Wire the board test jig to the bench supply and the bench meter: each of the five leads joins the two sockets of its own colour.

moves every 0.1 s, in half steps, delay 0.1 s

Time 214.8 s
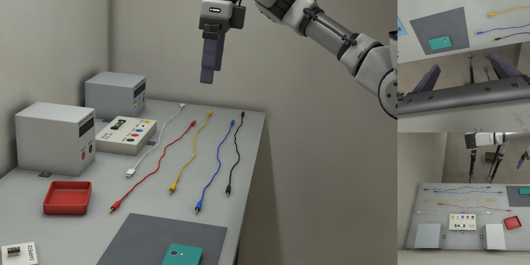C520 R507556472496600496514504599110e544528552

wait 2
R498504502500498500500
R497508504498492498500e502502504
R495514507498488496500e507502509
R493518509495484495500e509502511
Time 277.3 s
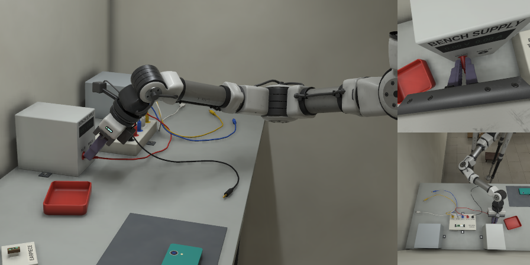C520 R440621527441580510517500598009e553592562

hold
hold
hold
hold
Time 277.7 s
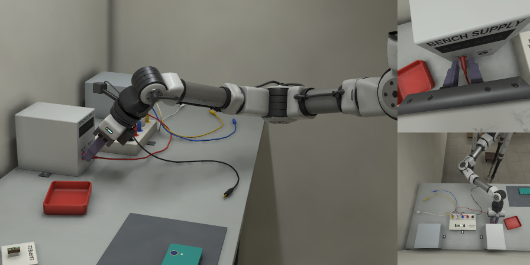C520 R440621527440579510517500598022e554593562

R502498500
R508486497
R518472496
R532460494500496500500
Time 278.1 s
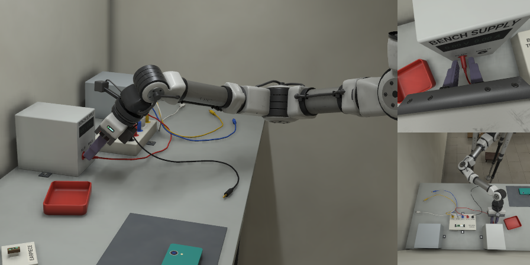C520 R441619526440579510517500598022e554593562

R548458494502488498500
R565464492502472498500
R581474490500458498508
R593482488500452496500
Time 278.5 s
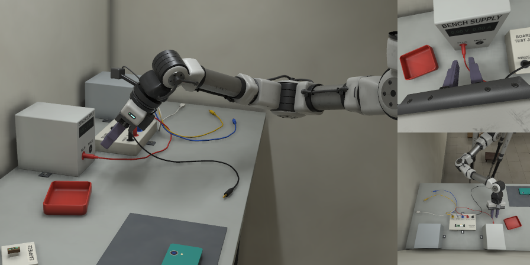C520 R453611525440580503503499600022e560591568

R601488487501452496500
R603494487502454498500
R605498489500458498500
R605500489500456496500
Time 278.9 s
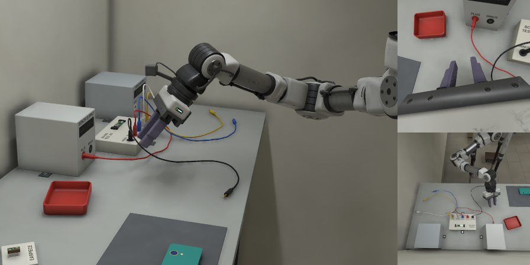C520 R474609523443580484470498595030e578593576

R605502489500454496500
R607506489500452496500e583520504
R607510489501452496500e581522500
R607516489501452496500e578522494
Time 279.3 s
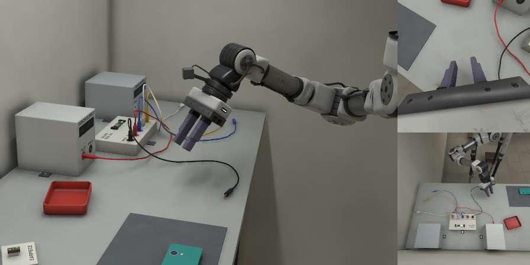C520 R497609520453581466441499580030e597596578

R606524491500452496500
R600530492500454496500
R590532493500458496500
R568526494500468496500
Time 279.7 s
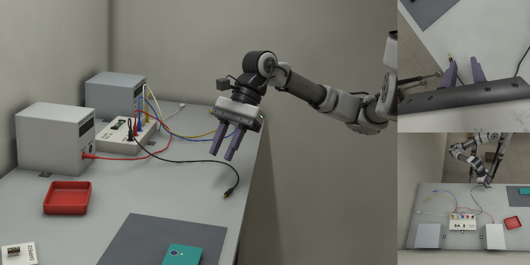C520 R519614519467582454418499557030e613601576

R544520497500478498500
R522512497500488498500
hold
hold
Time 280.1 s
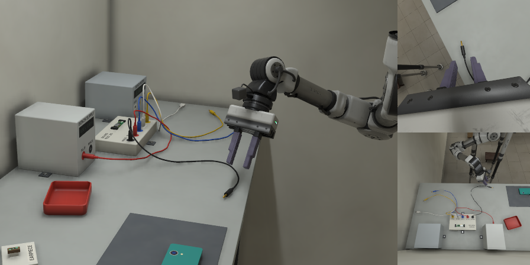C520 R527617518475583450411500545030e621603574

hold
R495512489
R487524477
R484534466
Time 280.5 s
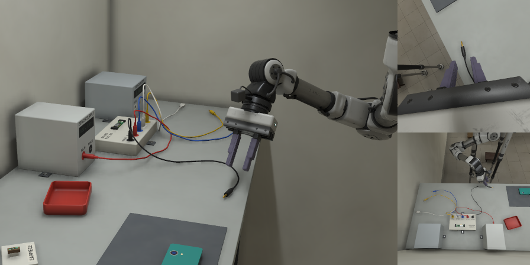C520 R526619516475583449411500545030e620604574

R481540464
R486536469e483524490
R492530483e491520489
R495522493
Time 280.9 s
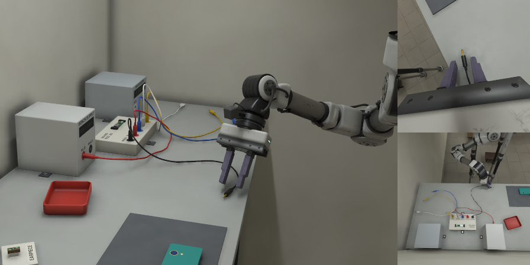C520 R523627510475583450411501545030e616608573

R498518498
R500510500
hold
R502500500502498500500
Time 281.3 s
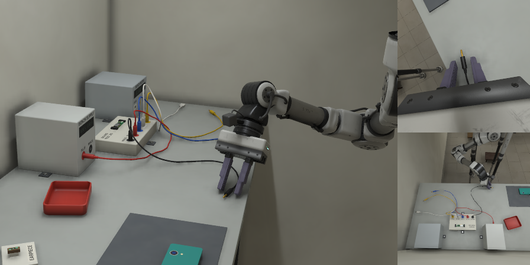C520 R522630509475583449411500545030e616610571

R502500500502498500470
R500500500
hold
hold
hold
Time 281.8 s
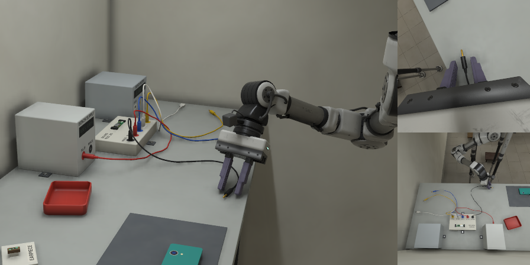C520 R522630509476583450410500544030e616609572

hold
hold
hold
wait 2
R498484500
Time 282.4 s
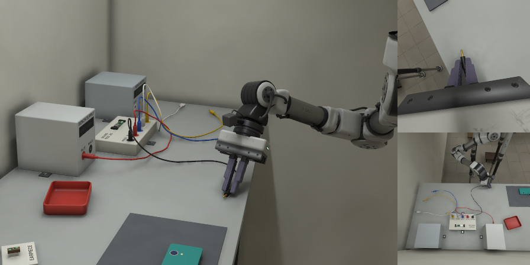C520 R522630509476583450410500544010e616609572

R490468503500504500500
R467458510500518500500
R444456519498534500500
R431460525500546502500
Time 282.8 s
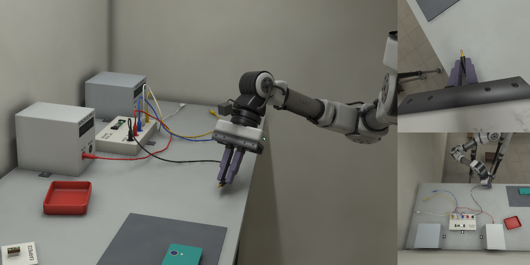C520 R518623510472583452414500552010e613607574

R425468530500550502500e457488507
R417476532500550502500e448490504
R408484536500548500500e440488503
R404492540500546500500
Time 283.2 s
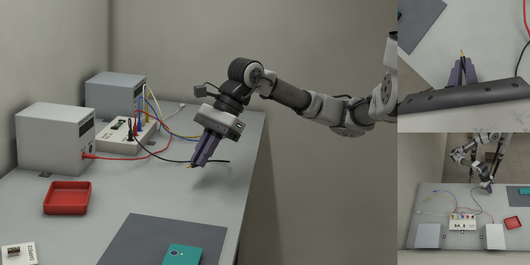C520 R501617517457583465438500579010e602603576

R404496540500546502500
R404502540502548502500
R402504540502550502500
R404508540502550502500
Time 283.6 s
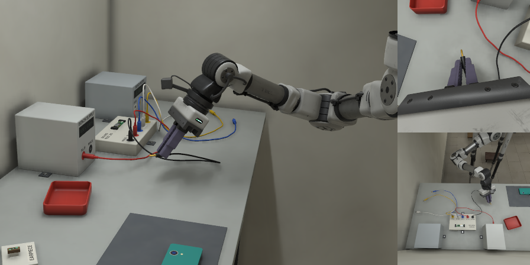C520 R483616524448583480464501593010e588600575

R408514538500550502500
R416518535500548500500
R425520531502542500500
R444516523502532502500
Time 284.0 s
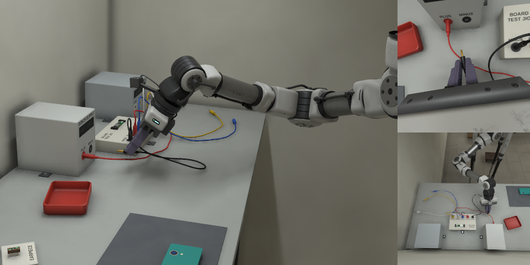C520 R461619533445583501503501600010e573597572

R466512514502522502500
R485508508500512500500
hold
R500502500500500500500
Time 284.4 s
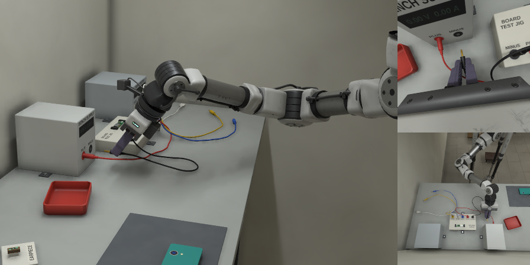C520 R455621535445583509517500599010e565596568

R500500500
R498500500
R486498504
R474498505
R470498504
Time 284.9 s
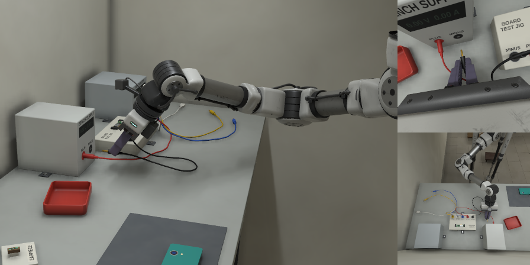C520 R453621536445583509517500599010e564596568

R474500503
R480500504500502500500
R482498504
R484498502
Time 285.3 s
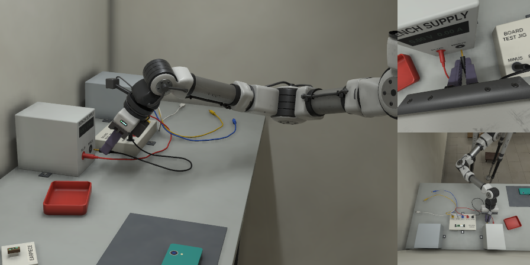C520 R447621537446583510518500598010e560594566

R484500504
R480500502
R476500505
R475500507
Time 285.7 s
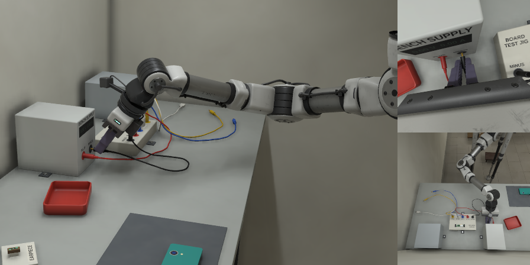C520 R444621537446584510518500598010e558593565

R475500507
R477502507
hold
R483500506503500506500
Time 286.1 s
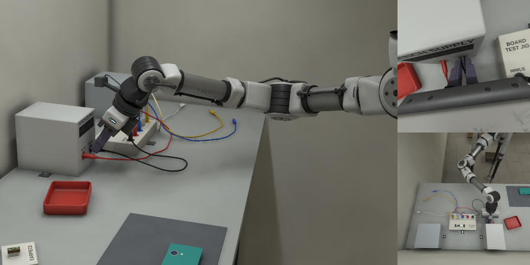C520 R442621537448585509518500598010e555591564

hold
hold
R490500503
R496500502501500506512
R498500502
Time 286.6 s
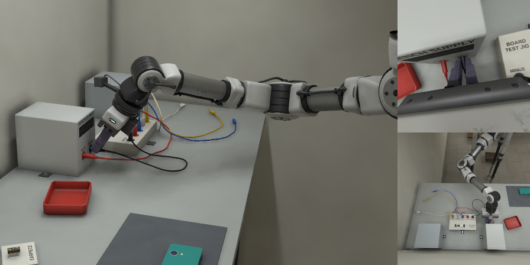C520 R442621537447585510518500598010e555591564

hold
hold
hold
hold
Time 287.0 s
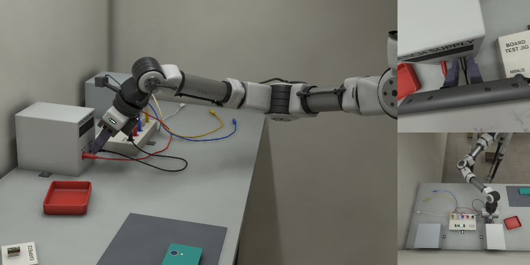C520 R442621538446584510518500598022e556592564

R502498500
R510486499
R520470498500502500513
R536460498500504502500
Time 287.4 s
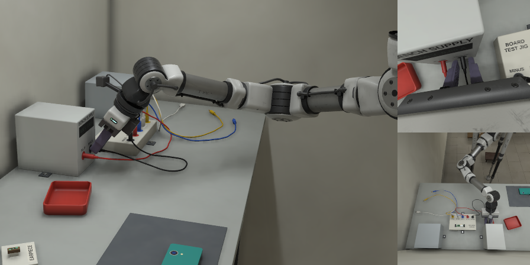C520 R443620538446583510518500598022e556592565

R555460503502508502500
R578468510502518502500e545510525
R597474516502524502500e556516525
R605478519502526502500
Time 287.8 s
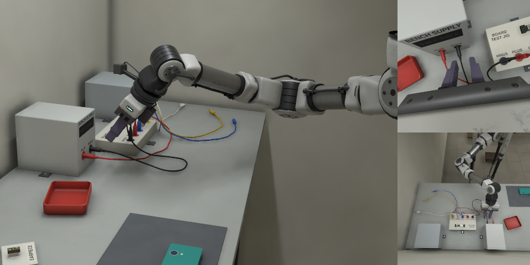C520 R454612538445582515524499597033e563591569

R606480523502528502500
R603482534502530502500
R599484548504532501500e571474535
R587488566504532501500e578440545
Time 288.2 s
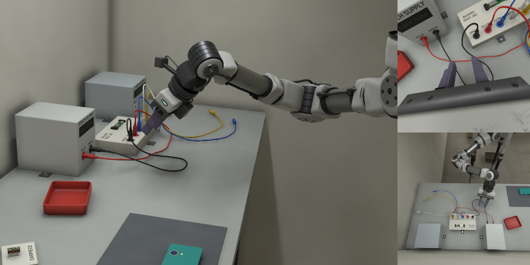C520 R476607544448581527543498590035e577594574

R575492583504532501500e579452536
R559496597502530502500
R543500605502528500500
R534502609502528502500
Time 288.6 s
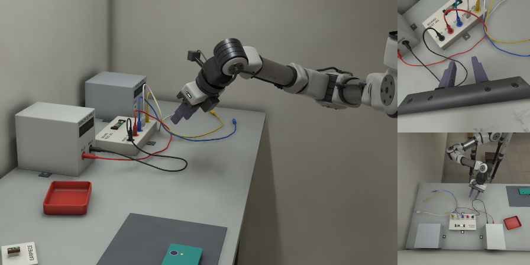C520 R492605560454579540563497578035e593587581

R530502609504528501500
R530502609504528501500
R530502609504528501500
R530504609502526504500
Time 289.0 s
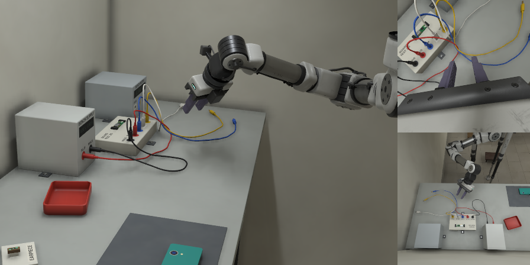C520 R499606584462578550577496563035e603586582

R530504607502526504500
R526504608504528501500
R519504606504528501500
R507508608504528503500
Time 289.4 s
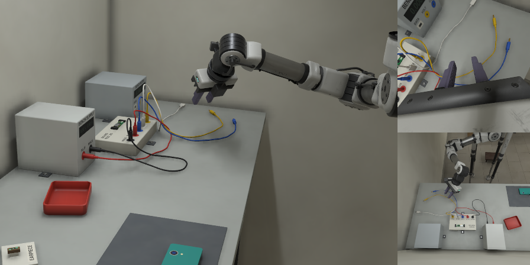C520 R504607607472576559588497547035e608586582

R495514607504528503500
R479518603504530501500
R466520597504530501500
R453524591504528503500e417472496
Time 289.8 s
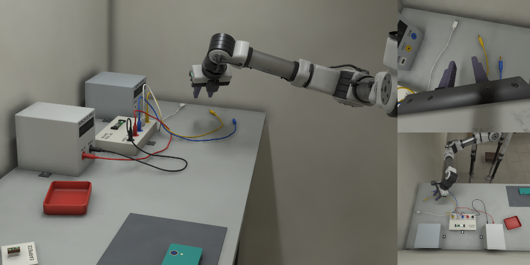C520 R504609630484574565596497526035e601584583

R446526585504526503500e406464492
R443526580504524501500e395458483
R447522573504522501500e390460473
R459514556504518503500e406472471
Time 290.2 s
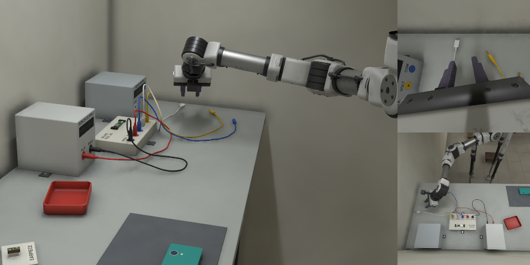C520 R493615649497573569600498506035e581577581

R472508536502512504500
R484506516
hold
hold
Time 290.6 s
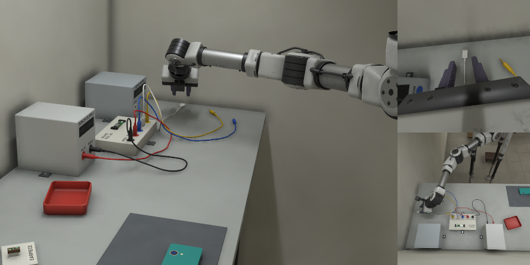C520 R487617658502572570600500496035e566573576

hold
hold
hold
R501512512
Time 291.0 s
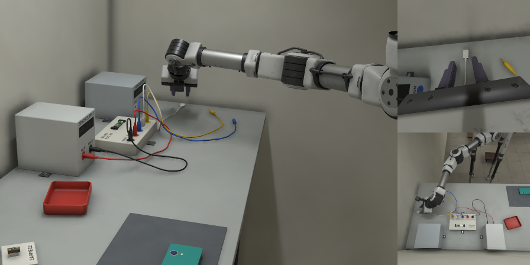C520 R487617658502571570600500497035e566574576

R503524526
R506536535
R507540539
R506538532
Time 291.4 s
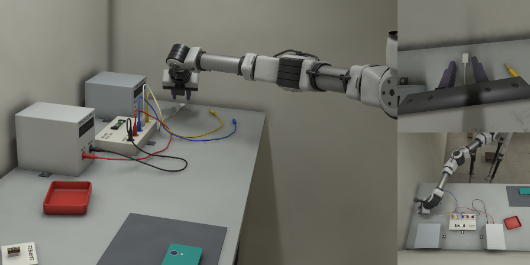C520 R488623664502572570600500497035e563575574

R502532518
R501522508502498498500
R500516504
R502508502500500500500
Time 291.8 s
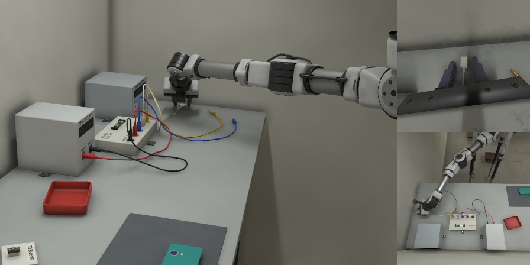C520 R488629667502571570600500498035e557577570

hold
R500500500500500500465
hold
hold
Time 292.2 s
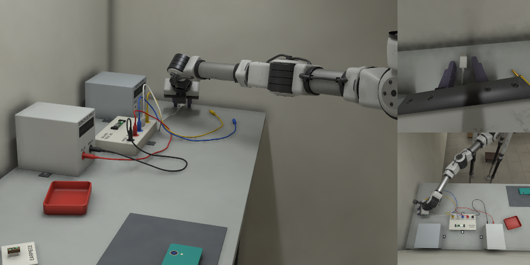C520 R489630668502571570600500497034e557577570

hold
hold
hold
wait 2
R498484496
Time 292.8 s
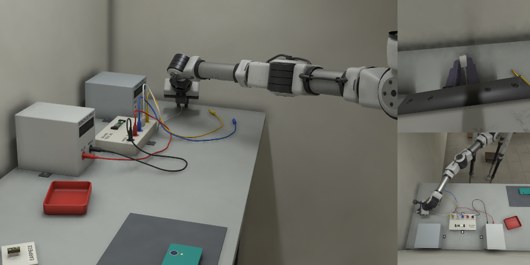C520 R489630668502571570600500497015e557577570

R495466493500496500500
R490458485500480500500
R485460476500464500500
R482466468498452500500
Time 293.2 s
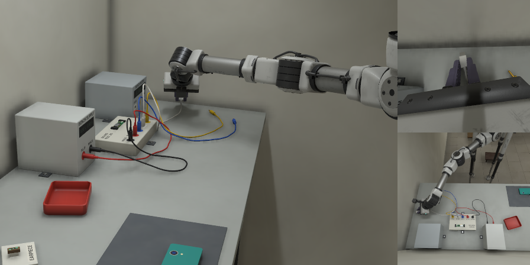C520 R487623665495571570600499507015e563576574

R479472460498446500500
R478478450500446500500
R479484442500446500500
R479490432498444500500
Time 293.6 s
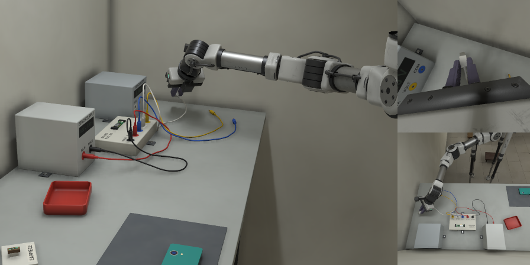C520 R483617656470571564590499543015e581576581

R478494424498444500500
R476500422498446500500
R474506425498446500500
R471508431498444500500
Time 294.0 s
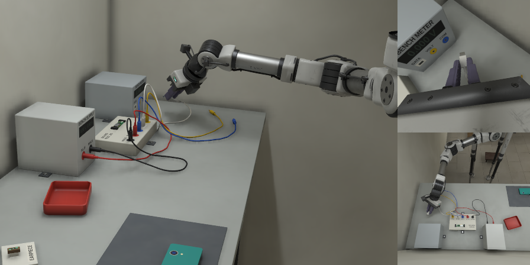C520 R478616640448571546566499575015e594579583

R470510439500446500500
R469514447500448500500
R470516457498452500500
R476512471498464500500
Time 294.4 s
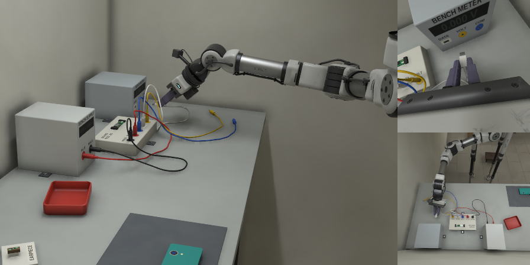C520 R472618627434571523532500595015e597581583

R483508480500476500500
R491504489
R498502498500496500500
hold
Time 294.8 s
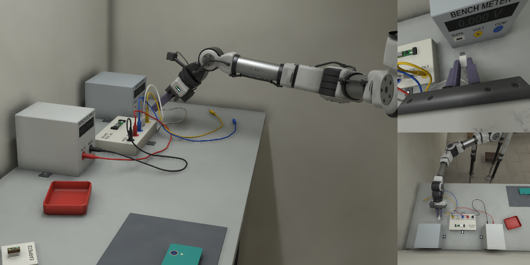C520 R469620624431571513518500598015e594583582

R500500500
R498500500
R486500502
R476500505
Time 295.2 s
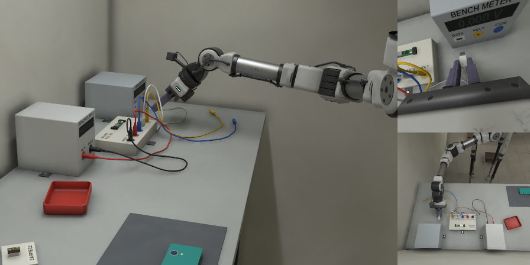C520 R469620624431571512518500598015e593583582

R472500503
R474500505
R478500505
R482500504
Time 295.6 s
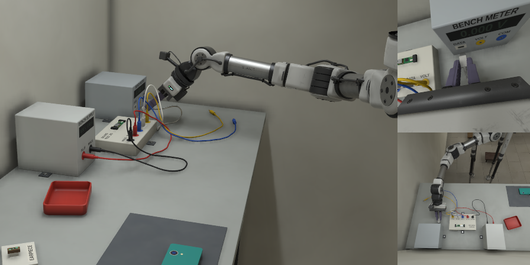C520 R463620625431571512518500598015e587582581

R486500502
R486500502
R484500502
R482500504
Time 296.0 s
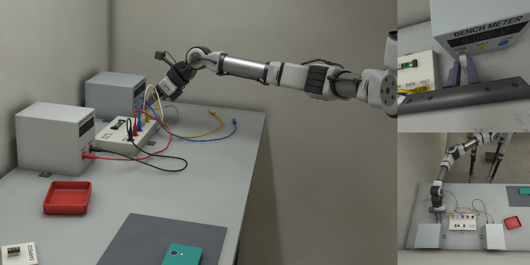C520 R460620625431571512518500598015e583581581

R476500505
R472500505
R474500505
hold
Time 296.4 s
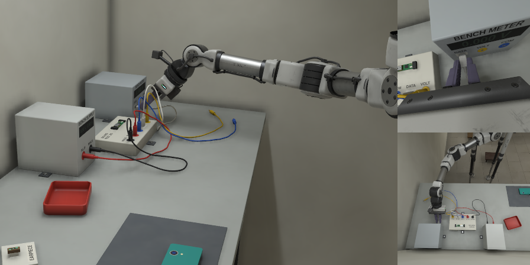C520 R459620626433573511517501599015e580580580

hold
hold
R490500501
R498500500503500506512
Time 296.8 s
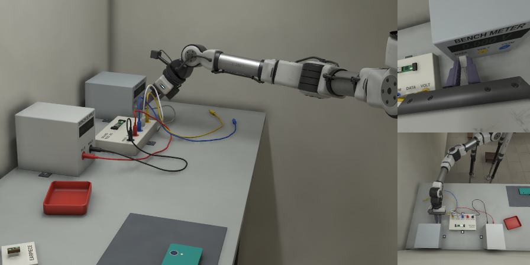C520 R458620626433573512517500598015e579580580

hold
R498500500
hold
R502500500
